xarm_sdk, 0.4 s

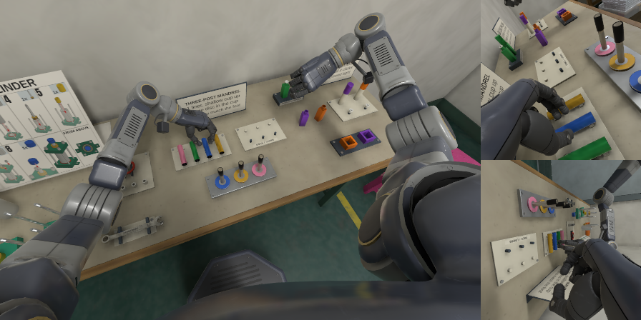R 577 -320 176, 50 38 -78, -61 79 0, 6, tips 17 32 106, 18 62 108, 6 43 74, -10 40 66, -21 39 60. L 546 -4 51, -16 -8 -98, -10 99 -7, 22, tips 15 -28 124, 23 -65 125, 6 -65 125, -10 -40 66, -21 -39 60. Base. Head -14 59. Camera 100 -19 635, 50 -13 -86, -25 -97 0
right.set_servo_cartesian([576.8, -320.0, 176.3, -179.8, 38.9, -142.2])
right.set_gripper_position(52)
right.move_thumb(17.4, 32.0, 106.3)
right.move_index(18.1, 62.5, 107.6)
right.move_middle(6.3, 43.4, 73.9)
right.move_ring(-10.3, 40.3, 66.3)
right.move_little(-21.3, 38.9, 59.8)
left.set_servo_cartesian([546.5, -4.3, 51.0, -176.0, -9.7, -175.0])
left.set_gripper_position(195)
left.move_thumb(15.1, -28.3, 124.2)
left.move_index(23.3, -65.4, 125.0)
left.move_middle(6.1, -65.4, 125.3)
left.move_ring(-9.7, -40.3, 66.2)
left.move_little(-21.2, -39.1, 59.6)
base.move(0.0, 0.0, 0.0)
head.move(-14.5, 58.8)

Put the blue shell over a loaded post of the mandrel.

right.set_servo_cartesian([577.0, -320.0, 176.1, -179.8, 38.8, -142.2])
right.set_gripper_position(51)
right.move_thumb(17.4, 31.6, 107.0)
right.move_index(18.5, 61.5, 107.6)
right.move_middle(6.3, 43.8, 73.4)
right.move_ring(-10.4, 40.3, 66.4)
right.move_little(-21.0, 38.9, 59.9)
left.set_servo_cartesian([547.3, -3.7, 28.4, -176.2, -9.6, -174.9])
left.set_gripper_position(190)
left.move_thumb(15.2, -30.2, 124.2)
left.move_index(23.3, -63.9, 125.0)
left.move_middle(6.0, -63.5, 125.3)
left.move_ring(-10.1, -40.3, 66.6)
left.move_little(-21.1, -39.1, 60.1)
base.move(-0.1, -0.1, 0.0)
head.move(-14.4, 58.8)
